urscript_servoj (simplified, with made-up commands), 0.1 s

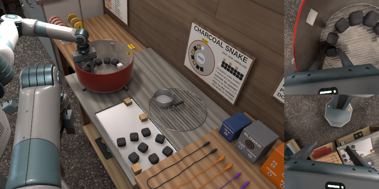R joints 113 26 -77 123 -59 98 -78, 380 -80 442, 0 0 -100, 0 100 0, 128. L joints 107 110 -120 108 80 -79 -63, 282 671 104, 0 0 -100, 90 44 0, 54. Torso joints 678. Base. Camera 578 -454 1034, 3 72 -70, 100 -1 3
right: servoj([1.9752, 0.4515, -1.3398, 2.1505, -1.0276, 1.7022, -1.3648])
right: rq_move(0)
left: servoj([1.8706, 1.9137, -2.0965, 1.8862, 1.4033, -1.3805, -1.0999])
left: rq_move(147)
set_torso([0.678])
set_base([0.000, 0.000, 0.0000])

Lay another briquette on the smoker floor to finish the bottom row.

right: servoj([1.9749, 0.4525, -1.3398, 2.1508, -1.0278, 1.7022, -1.3653])
left: servoj([1.8683, 1.9034, -2.0041, 1.9181, 1.4335, -1.4691, -1.0716])
set_base([0.000, 0.000, -0.0003])
